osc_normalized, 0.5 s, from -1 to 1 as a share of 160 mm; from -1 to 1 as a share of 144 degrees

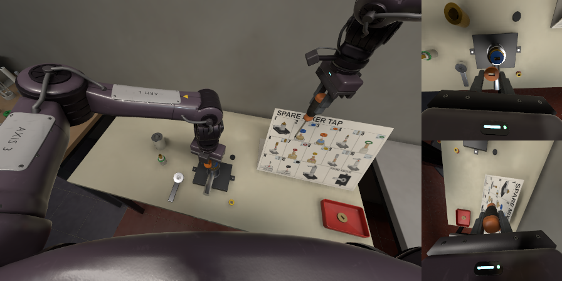R 501 -324 382, 0 0 -100, 100 2 0, 29. L 423 8 160, -1 0 -100, -37 -93 0, 33. Base. Head 0 55. Camera 129 -2 734, 57 0 -82, 0 -100 0

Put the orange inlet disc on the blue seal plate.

[-0.002, 0.003, 0.002, 0.000, 0.000, 0.000, 1.00, 0.124, -0.117, -0.067, -0.001, 0.001, 0.041, 0.99, 0.000, 0.000, 0.000, 0.000, 0.000]
